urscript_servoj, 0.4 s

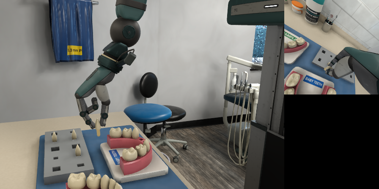R joints 1 61 106 -15 10, 567 9 1023, -16 11 -98, 97 -16 -18, 1, tips 15 36 124, 16 60 125, 7 44 63. Torso joints 971. Base. Camera 660 630 1248, -31 -92 -24, -95 32 1
servoj([0.0232, 1.0714, 1.8549, -0.2576, 0.1763])
rq_move(252)
set_thumb([0.015, 0.036, 0.124])
set_index([0.016, 0.060, 0.125])
set_middle([0.007, 0.044, 0.063])
set_torso([0.971])
set_base([0.000, 0.000, 0.0000])

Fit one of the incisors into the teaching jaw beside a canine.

servoj([-0.0049, 0.9992, 2.1737, -0.4923, 0.3897])
rq_move(255)
set_thumb([0.016, 0.047, 0.121])
set_index([0.018, 0.049, 0.122])
